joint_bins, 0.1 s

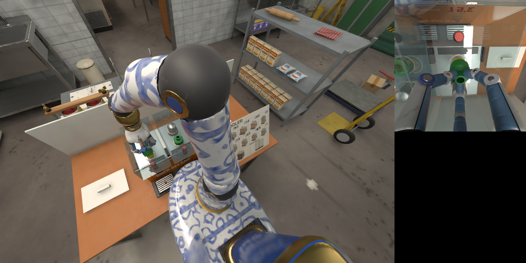R joints -28 9 0 122 6 50 -36, 361 181 318, -6 6 -100, 50 86 2, 15, tips 0 -15 145, 13 7 146, -14 8 146. Torso joints 587. Base. Camera 1 117 879, 47 -27 -84, -49 -87 0

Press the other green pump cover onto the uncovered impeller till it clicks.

128 133 128 129 128 124 128 1 128 128 128 128 128 128 128 128 128 128 128 128 128
